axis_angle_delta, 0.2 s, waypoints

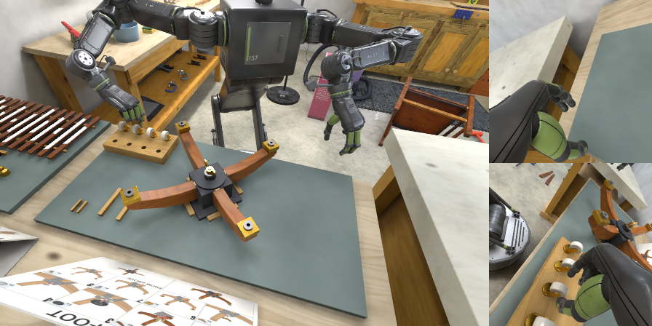R 157 -508 866, 0 0 -100, 49 87 0, 22, tips 15 21 124, 15 72 125, 6 43 75, -10 40 66, -22 39 59. L 500 101 943, 0 0 -100, -97 -26 0, 56, tips 15 -12 125, 24 -82 125, 7 -83 125, -10 -40 66, -21 -39 59. Base. Camera 922 -345 1385, -65 24 -72, 28 96 7

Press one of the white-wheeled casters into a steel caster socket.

right position: 0.1 0.1 0.0; gripper: 2.1; thumb: 0.0 0.0 0.0; index: 0.0 0.0 0.0; middle: 0.0 0.0 0.0; ring: 0.0 0.0 0.0; little: 0.0 0.0 0.0
left position: 0.0 0.0 0.0; gripper: 5.6; thumb: 0.0 0.0 0.0; index: 0.0 -0.1 0.0; middle: 0.0 0.0 0.0; ring: 0.0 0.0 0.0; little: 0.0 0.0 -0.1
base: 0.0 0.0 0.0
